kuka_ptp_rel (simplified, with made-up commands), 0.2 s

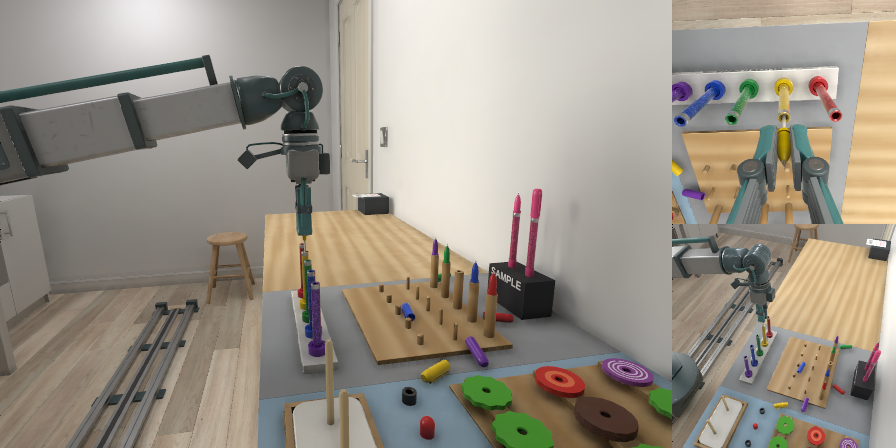R joints -5 101 122 125 0 -101 3, 742 56 991, 0 0 -100, -2 100 0, 10. Torso joints 596. Base. Camera 701 -599 1141, 15 96 -22, 99 -15 -2

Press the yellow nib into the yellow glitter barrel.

PTP_REL {A1 -0.04, A2 -1.12, A3 -1.1, A4 -1.1, A5 0.00, A6 1.12, A7 0.04}
GRIP(0.0)
